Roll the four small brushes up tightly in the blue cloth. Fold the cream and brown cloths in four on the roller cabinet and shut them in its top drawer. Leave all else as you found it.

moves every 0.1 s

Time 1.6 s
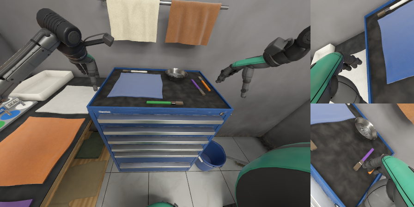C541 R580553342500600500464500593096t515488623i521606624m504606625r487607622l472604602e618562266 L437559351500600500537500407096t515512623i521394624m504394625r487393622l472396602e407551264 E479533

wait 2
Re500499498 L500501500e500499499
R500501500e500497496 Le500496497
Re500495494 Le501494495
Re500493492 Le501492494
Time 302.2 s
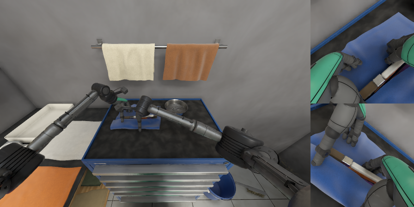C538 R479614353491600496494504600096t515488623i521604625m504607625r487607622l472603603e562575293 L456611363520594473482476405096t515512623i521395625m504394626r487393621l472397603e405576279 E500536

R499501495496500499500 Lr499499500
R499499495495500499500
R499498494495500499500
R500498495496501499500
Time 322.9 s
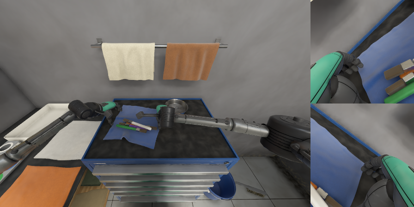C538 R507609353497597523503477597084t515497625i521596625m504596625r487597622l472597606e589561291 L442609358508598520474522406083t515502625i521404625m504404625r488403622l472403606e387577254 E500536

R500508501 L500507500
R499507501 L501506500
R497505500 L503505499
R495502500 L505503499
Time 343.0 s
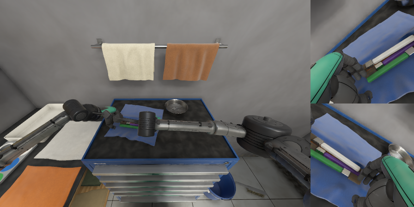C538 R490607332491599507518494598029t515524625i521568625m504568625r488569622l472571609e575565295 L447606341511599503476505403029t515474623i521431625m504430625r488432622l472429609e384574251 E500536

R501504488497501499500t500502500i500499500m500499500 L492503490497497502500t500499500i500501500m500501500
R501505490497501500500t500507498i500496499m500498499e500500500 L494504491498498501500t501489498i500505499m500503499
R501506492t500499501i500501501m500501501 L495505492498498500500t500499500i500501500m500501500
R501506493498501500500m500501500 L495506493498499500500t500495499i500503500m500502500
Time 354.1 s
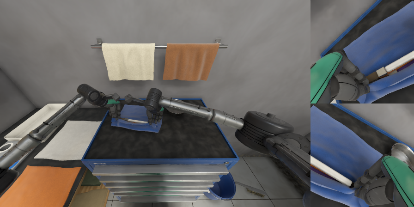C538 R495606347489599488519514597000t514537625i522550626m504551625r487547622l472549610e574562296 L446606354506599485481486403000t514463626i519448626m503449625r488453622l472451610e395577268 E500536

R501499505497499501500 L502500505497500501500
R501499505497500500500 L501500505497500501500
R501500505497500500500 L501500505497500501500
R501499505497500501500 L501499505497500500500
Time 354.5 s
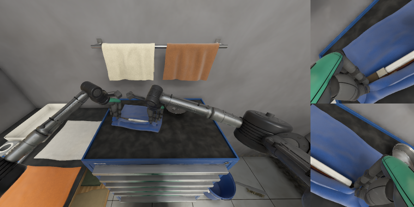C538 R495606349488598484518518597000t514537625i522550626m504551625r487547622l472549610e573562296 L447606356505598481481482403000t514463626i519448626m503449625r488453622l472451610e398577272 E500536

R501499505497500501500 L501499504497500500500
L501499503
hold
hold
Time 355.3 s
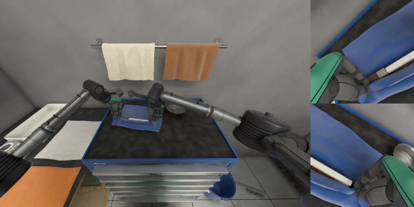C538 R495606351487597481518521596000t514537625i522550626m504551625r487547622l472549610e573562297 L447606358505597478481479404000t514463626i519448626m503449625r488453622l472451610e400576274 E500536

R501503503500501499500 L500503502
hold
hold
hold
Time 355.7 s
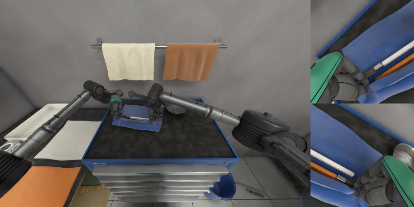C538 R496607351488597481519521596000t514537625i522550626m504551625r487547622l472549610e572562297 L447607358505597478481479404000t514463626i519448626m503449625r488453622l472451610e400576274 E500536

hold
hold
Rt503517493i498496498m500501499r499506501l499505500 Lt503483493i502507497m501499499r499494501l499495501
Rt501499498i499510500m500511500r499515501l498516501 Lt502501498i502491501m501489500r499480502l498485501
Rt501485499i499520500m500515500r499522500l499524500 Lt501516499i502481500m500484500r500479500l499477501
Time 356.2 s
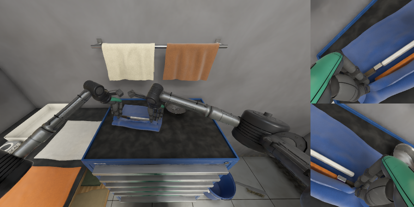C538 R496607351488597481519521596000t514539624i522553626m504555625r487553622l471554610e572562297 L447607358505597478481479404000t514462625i521448626m504446625r487446623l471446610e400576274 E500536

Rt501481500i499518500m500519501r500516500l501518500 Lt501518499i500479499m500481500r500482499l501483499
Ri499515499m500513500r502508499 Li500484498r501490498
Rt500494500i500506499m500506500r501506500l502505499 Lt500506500i500493499l502495498
Rm500501500 Lm500498500
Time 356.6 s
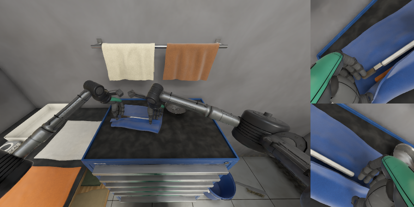C538 R496607351488597481519521596036t515521624i521572625m504573625r488569622l472573610e572562297 L447607358505597478481479404037t515479624i521427625m504428625r487428622l472428609e400576274 E500536

Rr500504500 Lt500499500
L500500500
hold
hold
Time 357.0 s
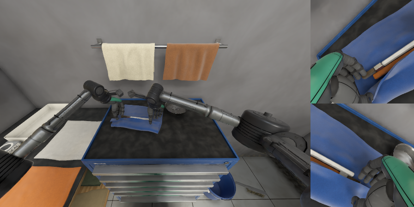C538 R496607351488597481519521596036t515521624i521573625m504572625r488573622l473575609e572562297 L447607358505597478481479404036t515479624i521427626m504427625r488427621l473426609e400576274 E500536

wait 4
R500497500 L500497501
R500494501 L500494501
R500491501 L501492502
R500491501 L501492502
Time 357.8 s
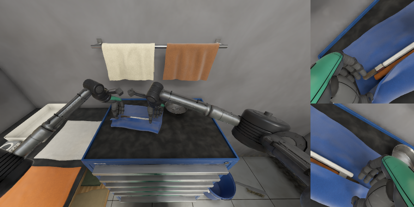C538 R496605352488597481519521596036t515521624i521573625m504572625r488573622l473575609e572561297 L447605359505597478481479404036t515479624i521427626m504427625r488427621l473426609e400576275 E500536

R500492501 L501492502
R499493501 L501493501
R498493500502498501500 L502493500500501500500
R496494498503497502500 L502494499501501500500
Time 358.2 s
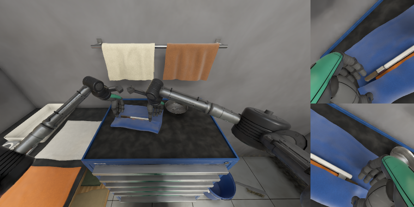C538 R495602352488598482518520596036t515521624i521573625m504572625r488573622l473575609e572560297 L447603359505597478481479404036t515479624i521427626m504427625r488427621l473426609e401575276 E500536

R494496496505495503500 L504495497503502498500
R492497495506494503500e507499498 L506496494505503495500
R491498494507493503500 L507497492505504494500
R491497495507493504500 L507496491506504494500
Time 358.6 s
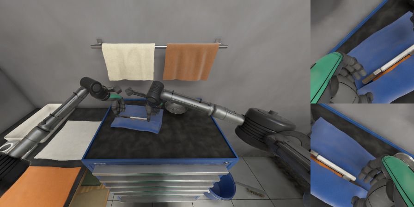C538 R492601351485598489510513599036t515521624i521573625m504572625r488573622l473575609e574560297 L450601358509598483476486404036t515479624i521427626m504427625r488427621l473426609e399576273 E500536

R491498494507493504500 L509497491506504494500
R491498495507493504500 L509497491506503494500
R491498494507493504500 L509497491505504494500
R492498495506494504500 L508497491505504494500
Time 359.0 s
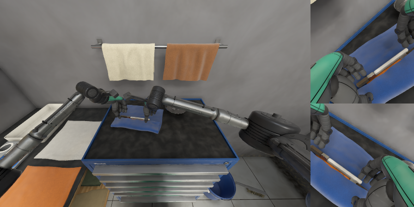C538 R488600349481598497500503600036t515521624i521573625m504572625r488573622l473575609e577562295 L453600354516598491471496405036t515479624i521427626m504427625r488427621l473426609e396578268 E500536

R495498496504496502500
hold
R500500500
R500500501 L501500500500500500500
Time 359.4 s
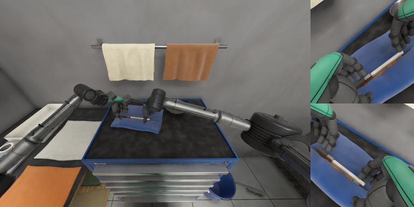C538 R487600348479598500496499600036t515521624i521573625m504572625r488573622l473575609e578562295 L455600353519598493468499405036t515479624i521427626m504427625r488427621l473426609e395579266 E500536

hold
hold
hold
R500501501t500494500i500506500m500506500r500506500l500506500 L499501500t500506500i500494500m500495500r500494500l500494500
R500503502t500488500i500511500m500512500r500512500l500511500 L498503501t500512500i500489500m500489500r500488500l500491501
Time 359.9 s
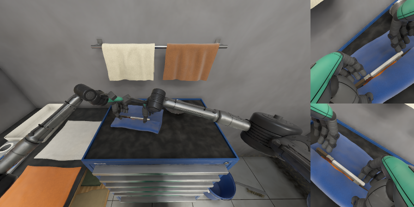C538 R487600349479598500496500600038t515520624i521574625m504573625r488574622l473576609e578562295 L455600353519598493468499405038t515479624i521426626m504426625r488426621l473424609e395579266 E500536

R500504502t500484500i500516500m500516500r500516500l500512500 L497504502t500516500i500484500m500484500r500486501l500484500
R500504501t500482500i500517500m500517500r500516500l500512498 L497504502501499499500t500518500i500483500m500483500r500484500l500484498
R500505501t500482500i500517500m500518500r500517500l500512496 L498504501t500517500i500483499m500482500r500483500l500485495
R499506501t500486500i500515500m500516500r500516500l500512495 L498505500t500516499i500485499m500484500r500487499l500488494
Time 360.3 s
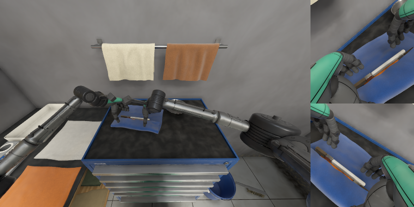C538 R487602349479598500496500600080t515499625i521595625m504594625r488594622l472592608e578563295 L454602354520598494469500405079t515500625i521406626m504406625r487406622l473405607e395580264 E500536

R499508501t500490499 L498507500r500491500
R500510500 L499509501r500494500
R500511500 L500511501
R500510500500501500500 L501511500
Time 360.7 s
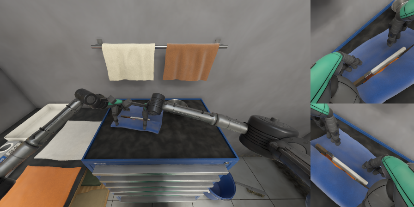C538 R487606350479598500496500600096t515490624i521604625m504604625r488605622l472600604e578565294 L453605354520598494469501405096t515510623i521396625m504396625r487396622l473400605e395580264 E500536

R500510500 L500511499
R500510499 L500510500
R500510499 L500511500
R500510500 L501511500
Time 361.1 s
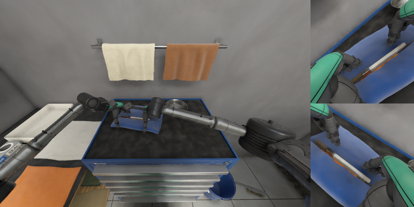C538 R487610350479598500497500600096t515489623i521604625m504604625r488605622l472600604e577567293 L453610354520598494469501405096t515510623i521396625m504396625r487395622l473400605e395582263 E500536

R500511500 L500511500
R500510500e500500500 L500510500
R500506500 L500507499
hold
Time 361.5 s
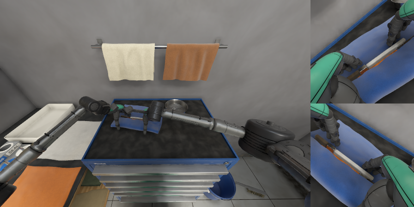C538 R487614350479598500497500600096t515489623i521604625m504604625r488605622l472600604e577567293 L453614354520598494469500405096t515510623i521396625m504396625r487395622l473400605e395583261 E500536

hold
hold
hold
Rt500505501i500495501m500497500r500498500l500487505 Lt500494501i500503501m500503500r500502500l499504502
Rt500511501i500490501m500492500r500493500 Lt500488501i500508501m500509500r500508500l499508504
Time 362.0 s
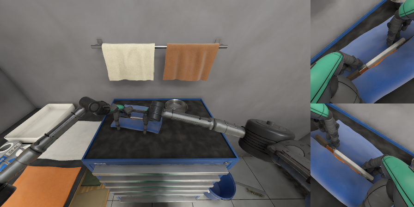C538 R487614350479598500497500600095t515492624i521601626m504603625r488604622l472594607e577567293 L453614354520598494469501405095t515507624i521398625m504397625r487397622l473403606e395583261 E500536

Rt500514501i500487500m500488500r500489500l500490504 Lt500485501i500511500m500512500r500511500l499511504
Rt500511500i500490500m500488500r500489500 Lt500488500i500510499m500512500r500511500l500505502
Rt500509500i500491500m500488500r500489500 Lt500496500i500509499m500511500r500511500l500504501
Rt500503500i500499500m500499500 Lt500496500i500505500m500505500r500504500
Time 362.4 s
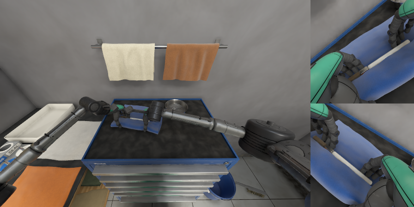C538 R487614350479598500497500600067t515506625i521588626m504588625r488590622l472588609e577567293 L453614354520598494469501405068t515494625i521411625m504412625r487411622l472412609e395583261 E500536

Rt500508500i500496500m500499500r500493500l500498500 Lt500498500i500501500m500499500r500505500l500503500
Rt501512500i500494500m500498500r500495500l500497500 Lt500493500i500502500m500499500r500505500l500502500
Lt500490500i500504501m500501500
Rt501510500i500493500m500496500r500497500l500498500 Lt500488499i500506500m500503500l500501500
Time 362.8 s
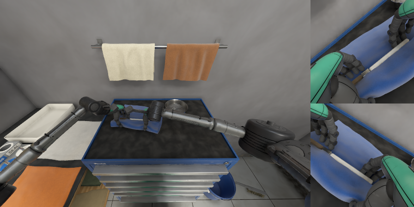C538 R487614350479598500497500600060t516512625i521587626m504587625r488584622l472585609e577567293 L453614354520598494469501405058t515487625i521415626m504412625r488416622l472414609e395583261 E500536

Rt500508499i500492500m500496500r500496500l500497500 Lt500490499i500506500m500504500r500503500l500502500
Rt499505499i500493500m500497500 Lt500495500m500504500r500504500l500504500
Rt499503500i500494500m500498500r500499500 Lm500504500r500505500l500505500
Rt498496500i500499500m500500499r500504499l500505500 Lt500499500m500503500r500505500l500504500
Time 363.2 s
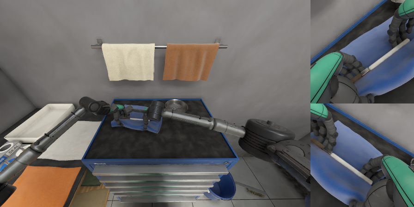C538 R487613350479598500497500600059t516511625i521586626m504585626r488582622l472582609e577567293 L453614354520598494469501405051t516483625i521417625m504417625r488421622l472419609e395583262 E500536

Rt498495500i500498500r500505499 Ll500503500
Rr500504500 Lt499500500
Rr500501500 Lr500501500
Rm500500501 L500500500t499500500l500501500
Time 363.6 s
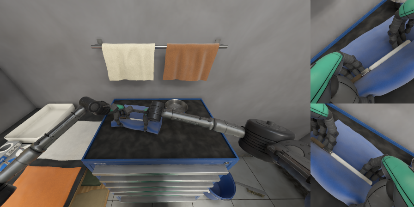C538 R487614350479598500497500600064t515506625i521586626m504585625r488586621l472588609e577567293 L453614354520598494469500405052t515484625i521418625m504418625r488423622l472421609e395583261 E500536

Rr500499500
Rt499495500i499504500m500505501r500505500l500505499 Lt500501500i500501500l500499500
R500500501t499488499i499511500m500511500r500511500l500509497 L501500501t500508501i500495501m500493501r500492501l500493499
R501500502t500483499i499518499m500516500r500512500l500512495 L501500502t500519500i500486501m500483500r500481501l500481496
R501499503i500514499m500515500r500511500 L501500503t500522499i500483500m500479500r500478501l500478494
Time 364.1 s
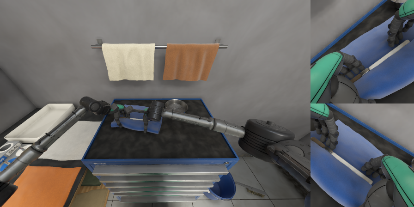C538 R487614350479598500497500600093t514492624i520601625m504598626r487598622l473596606e577567293 L454614354520598494469501405075t515497625i521408627m504407626r488410623l472409607e396583262 E500536

R501499504t501494499r500508500l500507497 L501500503t500518498r500481499l500485496
R500498504i501501500r500506500l499506497 L501499503i500492498r500489498
R500498504 L501498504i500495499l500498499
R500497504 L500497504
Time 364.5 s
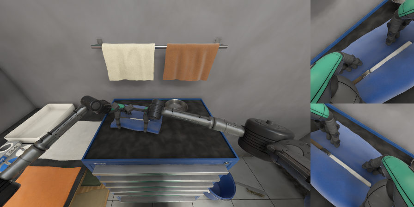C538 R487614352479598500497500600096t515489623i521604625m504605626r487605622l472603603e577567293 L454613356520598494469500405096t515510623i521396625m504396626r487396622l472399604e397583263 E500536

R501497504 L501497504
R501497503 L501497504
R501498503 L501498504
R501498504 L500498504
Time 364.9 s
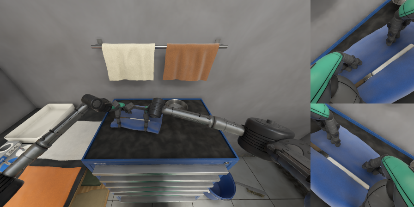C538 R487613353479598500497500600096t515489623i521604625m504605626r487605622l472603603e577566294 L454613358520598494469500405096t515511623i521396625m504396626r487395621l472397603e397583265 E500536

R500498504 L500497504
R500497504 L500497504
R501497504 L501497504
R501497504 L501497504
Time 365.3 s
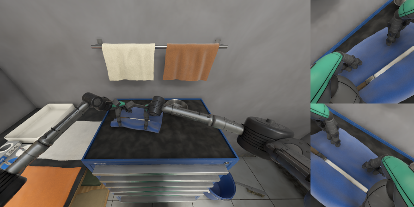C538 R488612355479598500497500600096t515489623i521604625m504605626r487605622l472603603e576566294 L455612359520598494469500405096t515511623i521396625m504396626r487395621l472397603e398583266 E500536

R501498503 L501497504
R501498503 L501497504
R501498504 L501497504
R501497504 L501497504
